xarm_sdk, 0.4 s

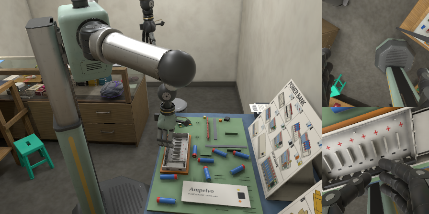R 278 -305 58, -5 -4 -100, -65 -76 6, 11, tips 0 -15 145, 23 14 146, 0 14 146, -23 14 146. L 415 298 302, 0 0 -100, 0 -100 0, 126, tips 0 76 145, 23 -74 147, 0 -74 147, -23 -74 147. Base. Camera 0 -1123 735, 26 83 -50, 94 -34 -7
right.set_servo_cartesian([278.1, -304.5, 58.4, 176.6, 0.8, -40.7])
right.set_gripper_position(75)
right.move_thumb(0.0, -15.3, 144.8)
right.move_index(23.0, 13.5, 146.4)
right.move_middle(0.0, 13.6, 146.5)
right.move_ring(-23.0, 13.6, 146.4)
left.set_servo_cartesian([414.6, 298.4, 302.3, 180.0, 0.1, 0.0])
left.set_gripper_position(850)
left.move_thumb(0.0, 75.7, 144.9)
left.move_index(23.0, -74.1, 146.5)
left.move_middle(0.0, -74.1, 146.5)
left.move_ring(-23.0, -74.1, 146.5)
base.move(0.0, 0.0, 0.0)

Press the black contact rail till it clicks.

right.set_servo_cartesian([280.4, -302.0, 54.1, 179.8, 0.2, -29.2])
right.set_gripper_position(74)
right.move_thumb(0.0, -15.4, 144.7)
right.move_index(23.0, 13.0, 146.3)
right.move_middle(0.0, 14.1, 146.4)
right.move_ring(-23.0, 12.9, 146.4)
left.set_servo_cartesian([414.4, 298.3, 302.2, 180.0, 0.1, 0.0])
base.move(0.0, 0.1, 0.0)
